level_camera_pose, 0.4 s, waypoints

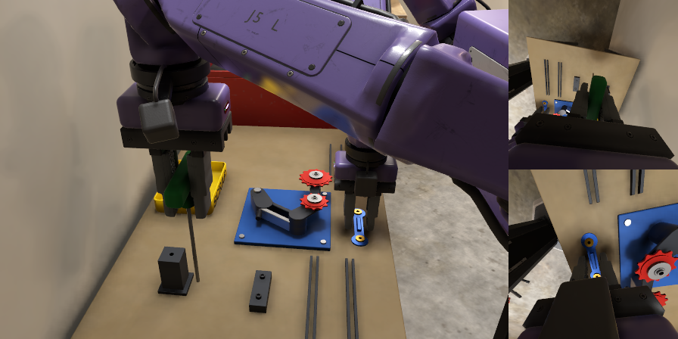R 166 490 640, 0 100 0, -99 0 14, 26. L -78 275 398, 0 100 0, -99 0 15, 21. Base. Camera 506, -2 51 86, 100 3 0
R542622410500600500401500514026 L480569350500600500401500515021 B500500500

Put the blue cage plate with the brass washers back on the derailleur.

R542623410500600500401500514000 L480569350500600500401500515000
